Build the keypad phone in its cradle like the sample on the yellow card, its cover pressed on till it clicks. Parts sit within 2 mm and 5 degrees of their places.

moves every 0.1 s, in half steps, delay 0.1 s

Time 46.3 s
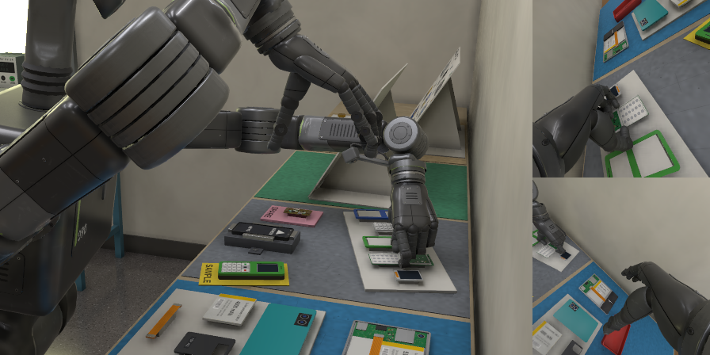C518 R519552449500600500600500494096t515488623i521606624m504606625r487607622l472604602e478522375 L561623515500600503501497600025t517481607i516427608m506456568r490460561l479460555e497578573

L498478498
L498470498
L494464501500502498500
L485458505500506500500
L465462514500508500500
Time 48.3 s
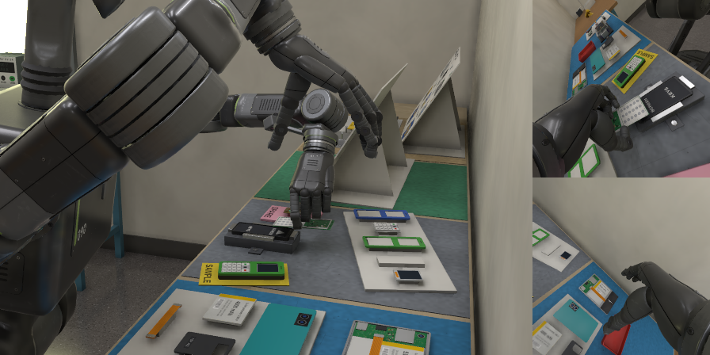C518 R519552449500600500600500494096t515488623i521606624m504606625r487607622l472604602e478523375 L519614534501600502527498596025t517481607i516426608m506456567r490459561l479460555e468574600

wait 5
L483500503502500502500
L464502507501500504500
L439504513501500506500
L426504517499500506500
L428506517499500506500
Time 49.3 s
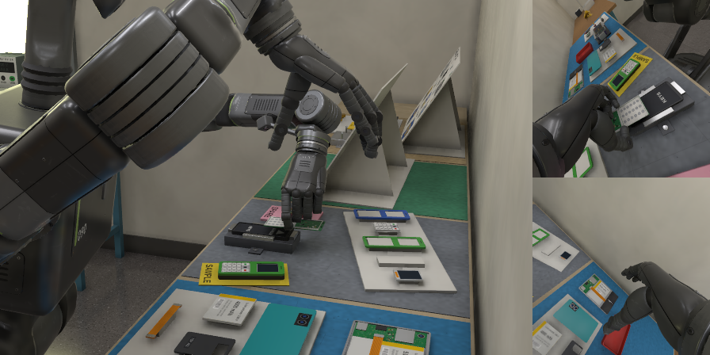C518 R519552449499600500600500494096t515488623i521606624m504606625r487607622l472604602e478522375 L513615535498600503527498596025t517481607i516426608m506456567r490459561l479460555e463574602

L438508515501500506500
L458512508
L477514504
L490510500
L496506499
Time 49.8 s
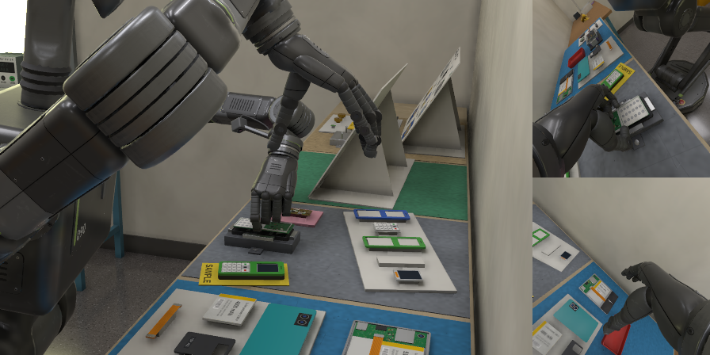C518 R519552449500600500600500494096t515488623i521606624m504606625r487607622l472604602e478523375 L501618539495600503527499596025t517481607i516426608m506456567r490459561l479460555e453572607

hold
hold
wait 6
Lt499499500i500502500
L498500500t501500500i500501500
Lt499501500i500499500
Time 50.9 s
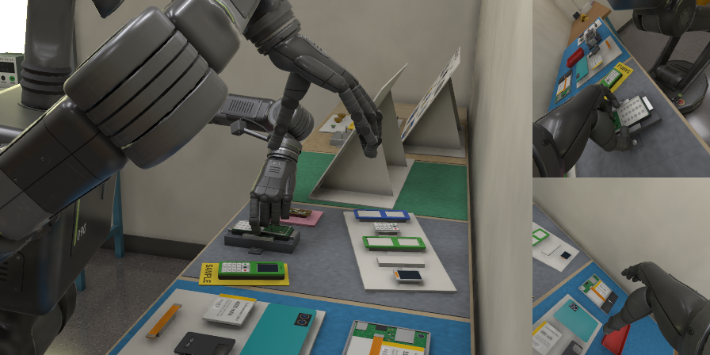C518 R519552449500600500600500494096t515488623i521606624m504606625r487607622l472604602e478523375 L500619539495600503527499596025t517481607i516426608m506456567r490459561l479460555e453572607

Lt499502500i500498499
Lt500503501i500497500
Lt500503501i499496500m500500502r500500502l500500501
Lt500502500m500500504l500500502
Lm500500505r500500504l500500503
